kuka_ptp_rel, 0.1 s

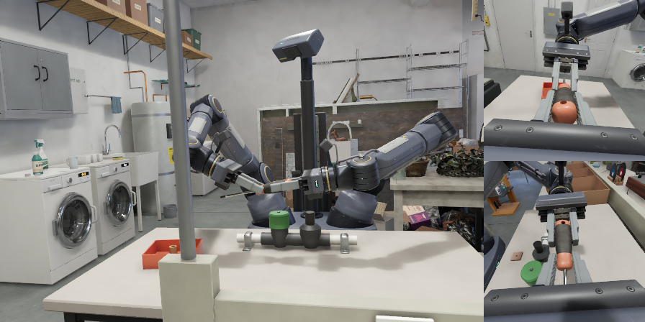R joints 11 29 8 83 40 76 73, 513 -106 191, -1 88 -47, 100 1 0, 26. L joints 24 50 51 90 -144 -44 -105, 513 -61 196, 0 -99 -13, -100 0 0, 32. Torso joints 413. Base. Camera 1521 81 373, -97 -22 -10, -22 97 -5

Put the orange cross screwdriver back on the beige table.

R: GRIP(15.7)
L: GRIP(57.9)
